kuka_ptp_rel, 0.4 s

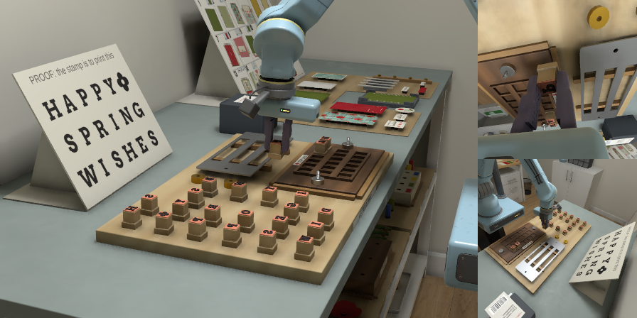R joints -4 29 10 115 -23 40 100, 511 87 924, 5 -3 -100, 100 5 5, 19. Torso joints 506. Camera 135 1245 1287, 34 -89 -31, -93 -36 2

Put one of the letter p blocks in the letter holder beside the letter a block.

PTP_REL {A1 10.16, A2 -3.57, A3 -1.53, A4 7.29, A5 -1.31, A6 -6.63, A7 -4.64}
GRIP(15.4)
